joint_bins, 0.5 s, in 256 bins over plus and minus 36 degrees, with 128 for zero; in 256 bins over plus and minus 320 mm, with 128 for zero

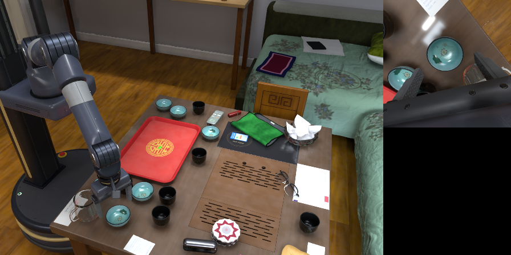R joints 33 74 51 -1 55 -6, 560 -325 82, -2 0 -100, -44 -90 1, 98. Torso joints 460. Base. Camera 1055 -883 930, -30 74 -60, 92 38 1

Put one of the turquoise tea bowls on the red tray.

127 131 123 128 130 130 227 128 128 128 128
